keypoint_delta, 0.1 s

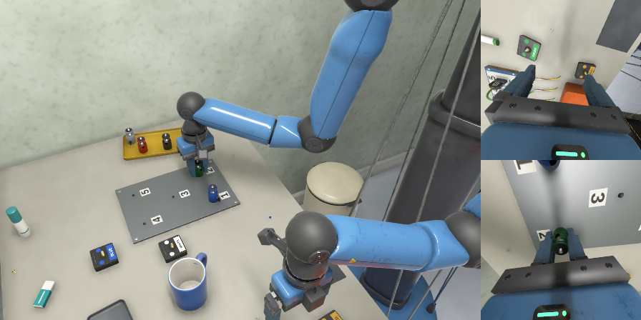R -124 808 818, 0 100 0, -87 0 -49, 28. L 102 701 342, -1 100 0, 87 0 49, 94. Base. Camera 834, 0 69 73, 100 0 0

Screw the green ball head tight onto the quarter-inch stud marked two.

R500500500495500494504500504 L500500500 B500500500
